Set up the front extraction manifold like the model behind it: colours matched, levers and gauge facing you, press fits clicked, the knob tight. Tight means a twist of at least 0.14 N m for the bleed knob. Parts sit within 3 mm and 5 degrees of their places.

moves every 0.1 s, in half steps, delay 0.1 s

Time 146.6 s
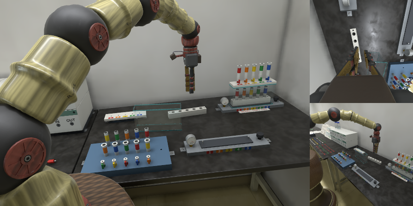C525 R533599485500600500503500400018e485499395

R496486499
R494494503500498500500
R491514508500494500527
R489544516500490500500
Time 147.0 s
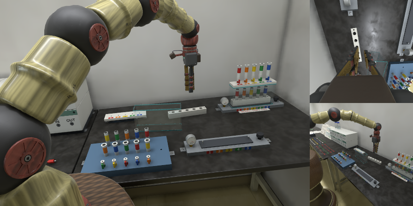C525 R532599486500600500505500400018e485500396

R485566521500488500500
R485576521500490500500
R487572516502492498500
R491560508502494498500
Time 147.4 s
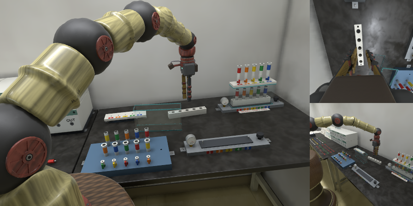C525 R530615491500600499513499401038e485513401

R494544501
R497528496
R499518496
R499506496
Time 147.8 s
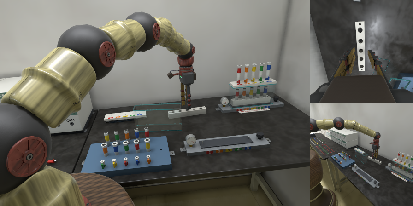C525 R529623492500600499514499401045e485518403

hold
hold
hold
hold
hold
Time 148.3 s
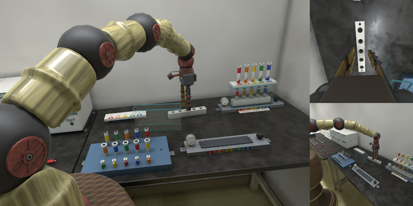C525 R529623492500600499514499401045e485518403

R498506498500500502500
R496516499
R497528496
R497530496
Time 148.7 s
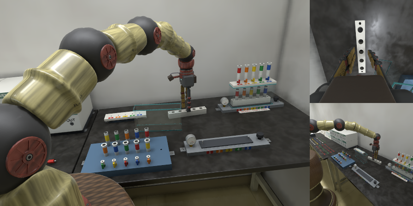C525 R529627492499600499514499401045e486521403

R497524496
R497514496
hold
hold
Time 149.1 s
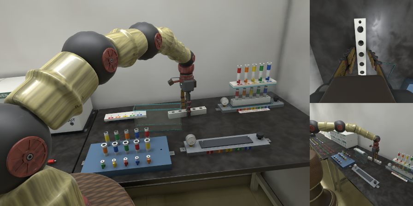C525 R529632492499600499514499401045e486524404

hold
R499496496500500500473
hold
hold
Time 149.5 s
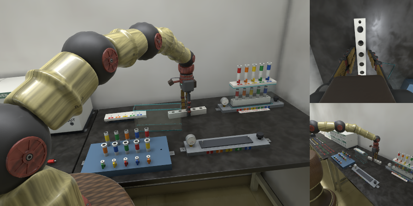C525 R529632492499600499514499401045e486524404

hold
hold
hold
hold
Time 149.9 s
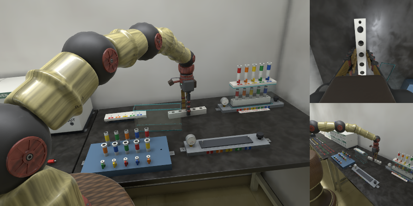C525 R529632492499600499514499401030e486524404

hold
hold
hold
R497480496
R497460496
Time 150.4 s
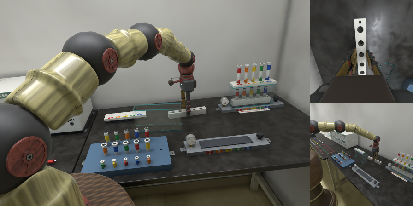C525 R529631492499600499514499401029e486523404

R497428496
R497406494
R499390492
R502392486
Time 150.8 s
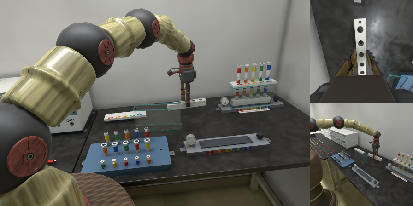C525 R529614492500600500514500401029e484511401

R511404468
R517420446500502500500
R525444423
R533466407500504500500
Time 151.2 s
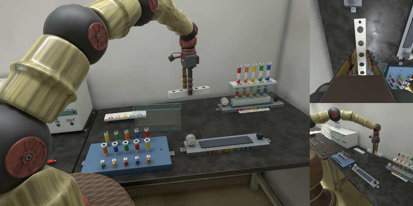C525 R533597481500600500513500401029e485494392

R538486400
R538494400498504500500
R538498400498504500500
R535498399
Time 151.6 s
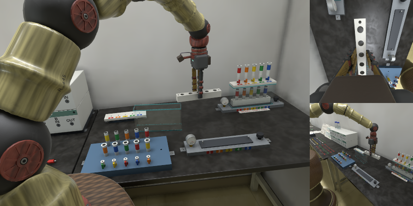C525 R541596460499600501510501401029e488481380

R535498399498502500500
R537498398498504500500
R537500398500504500500
R538504400500504500500
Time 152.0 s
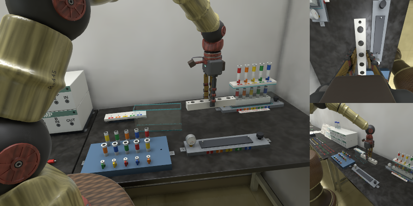C525 R550597439499600501508501400029e491473369

R533520407
R529540422498502498500
R519564444498502498500
R513576467
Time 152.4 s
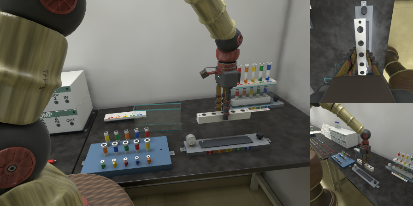C525 R556606423499600501506501400029e496474363

R505572483
R501556494
R497534496
R497518496
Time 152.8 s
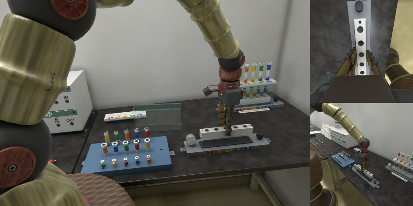C525 R557620421499600500506500400029e500481365

R498504498
R498500498
hold
hold
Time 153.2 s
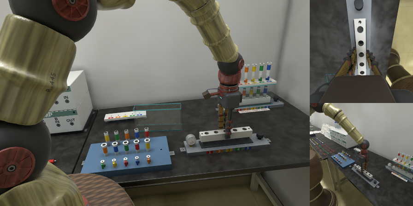C525 R557621421500600500506500400029e500482366

hold
hold
R500494498
R500494500
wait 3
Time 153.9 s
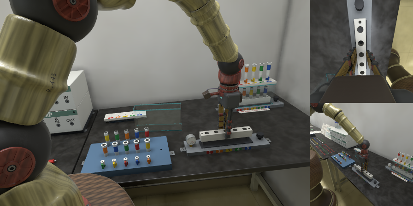C525 R557621421500600500506500400029e500482366

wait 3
R500498498
R502500498
R502502498
R502504498
R499504496
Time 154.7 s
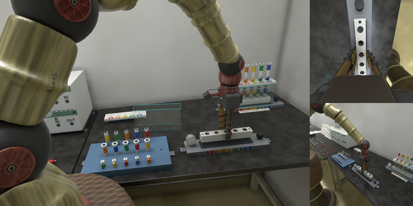C525 R558622421499600500506500400029e501483366

R497504496
R498504498
R498506498
R500506498
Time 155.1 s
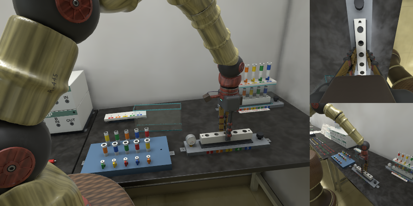C525 R558624421500600500506500400029e501484367

R497506496
R497506496
R498504498
R500502498
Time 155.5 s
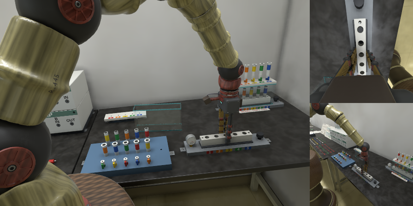C525 R558626421499600500506500400029e502485367

hold
hold
R500496498
hold
hold
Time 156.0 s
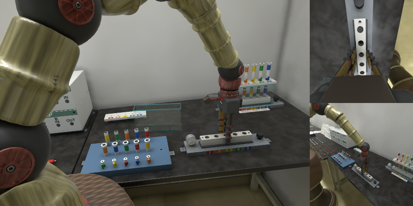C525 R558626421499600500506500400029e502485367

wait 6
R500496498500500500510
R500496498500500500509
hold
hold
hold
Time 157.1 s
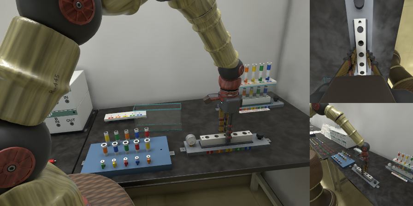C525 R558626421499600500506500400030e502485367

hold
hold
hold
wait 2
R497484496
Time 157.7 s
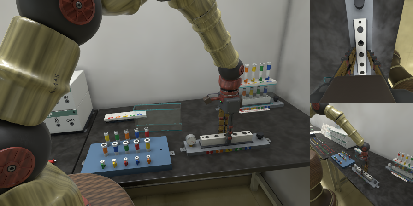C525 R558626421499600500506500400039e502485367

R495468497
R489450498
R479442497
R454452502
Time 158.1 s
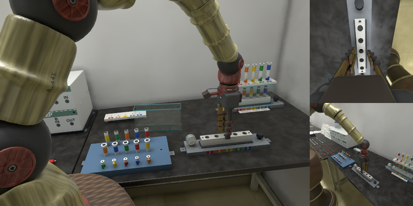C525 R556617421500600500506500400039e498479365

R425470503500500502491
R406480506
R398482507500500500500
R393484506
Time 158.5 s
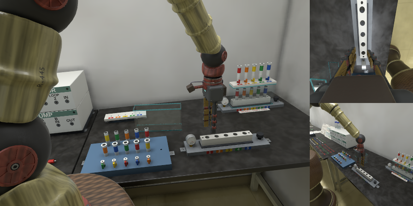C525 R537613422500600500506500400036e487470364

R393482506
R393482506
R394482508
R394484508
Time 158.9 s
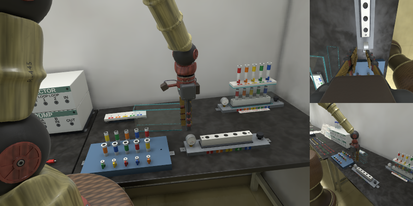C525 R514610424500600500506500400030e475464363

R394482508
R393482506
R393482506
R393484506
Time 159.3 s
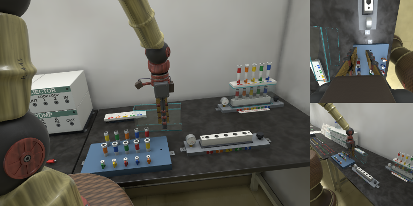C525 R491606426501600500506500400030e462458362

R398484507
R412486507
R426488505
R448500503
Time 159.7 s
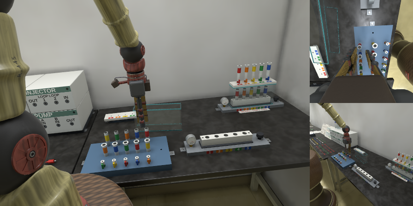C525 R472604427501600500506500400030e453456360

R466514502
R484520499
R494516499502500502500
hold
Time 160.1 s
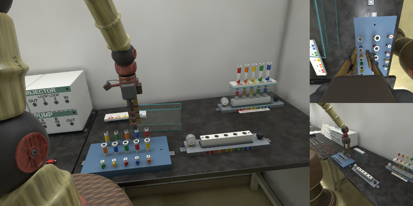C525 R467608428500600500506500400030e451457363

hold
R500496498
R500498498
hold
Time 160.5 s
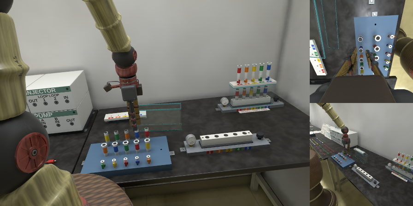C525 R467608428500600501506501400030e452457363

hold
hold
hold
R499498496
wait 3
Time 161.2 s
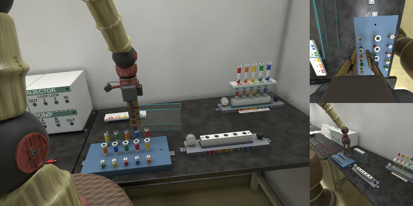C525 R467609428500600501506501400030e452457363

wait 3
R500506500
R502516502
R502524500
R500528500500500498500
R500522498
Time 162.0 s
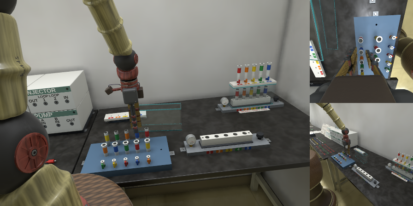C525 R468613428500600500506500400030e453461366

R498512498
hold
hold
R499496496500500500477
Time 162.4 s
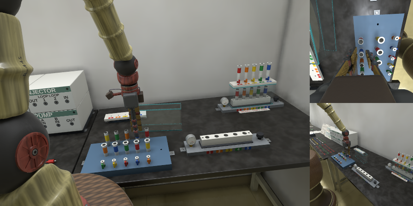C525 R468616428500600500506500400030e453462368

hold
hold
hold
hold
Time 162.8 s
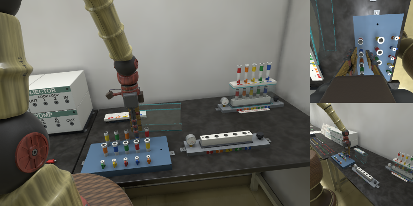C525 R468616428500600500506500400028e453462368

hold
hold
hold
hold
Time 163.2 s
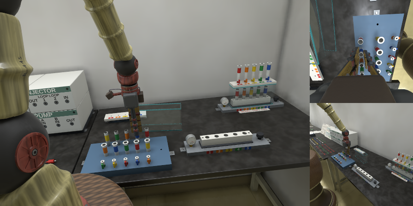C525 R468616428500600500506500400014e453462368

hold
R500480498
R500460498
R500430498
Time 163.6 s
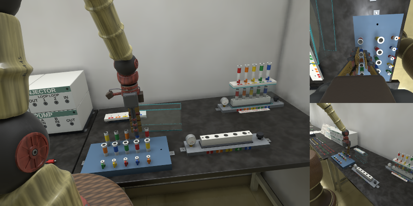C525 R468614428500600500506500400013e452460365

R499406496
R509396494
R523400494
R550422496
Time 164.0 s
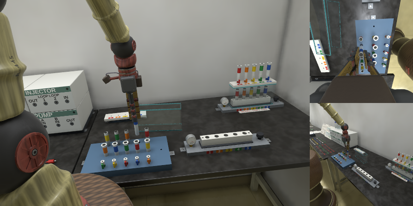C525 R469595428500600501506501400013e450450354

R574448495
R594478492
R606498490
R610508491
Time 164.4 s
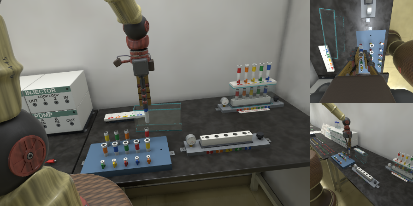C525 R486586427499600500506500400013e458450352

R608510492
R608510490
R608510490
R608512490502500498500
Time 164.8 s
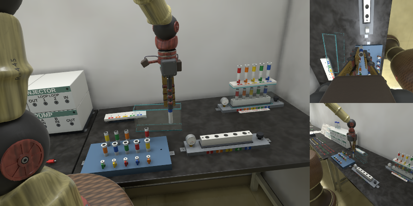C525 R510589426499600500506500400013e469454355

R608512490
R608512490
R608510492
R608510492
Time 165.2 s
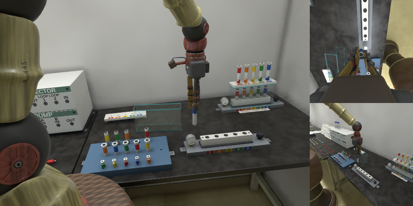C525 R533592425499600501506501400013e482461358

R608512490
R608512490
R606510490
R600510491
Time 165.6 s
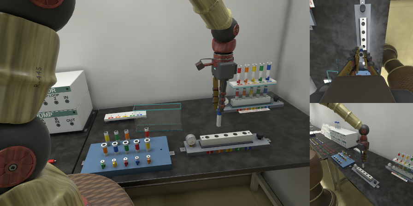C525 R557595423499600501506501400013e495470361

R590510491
R572512492
R550514496
R526516496
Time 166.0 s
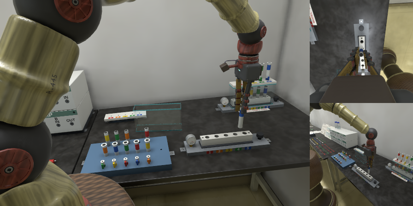C525 R575598422499600501506501400013e505479362

R508514499
R500508498
hold
hold
